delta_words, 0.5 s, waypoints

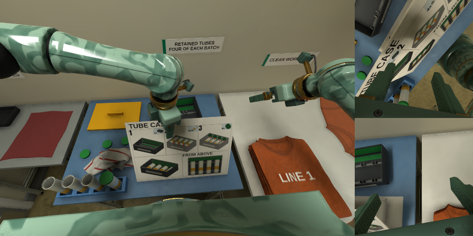R 325 383 373, -18 81 56, 96 3 28, 110. L -41 407 256, -6 100 -2, 44 0 -90, 58. Base. Camera 716, 0 81 58, 100 0 0

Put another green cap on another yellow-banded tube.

R left 1 L left 179 down 1 away 61 tipaway 2 ccw 28 tipright 2 B500500500
